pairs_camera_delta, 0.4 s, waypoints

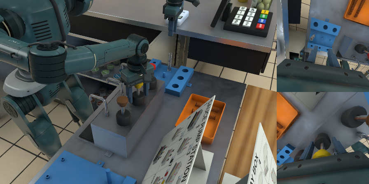R -1 13 946, 2 78 62, -82 36 -43, 60. L 149 -266 1117, 1 77 63, -42 58 -70, 34. Base. Camera 1567, -1 -77 -63

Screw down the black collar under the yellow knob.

R: position x=+0 y=+0 z=+0 rotation rx=-0.8 ry=-39.8 rz=-31.5 | L: position x=+0 y=+0 z=+0 | base forward=+0 left=+0 turn_left=+0.0
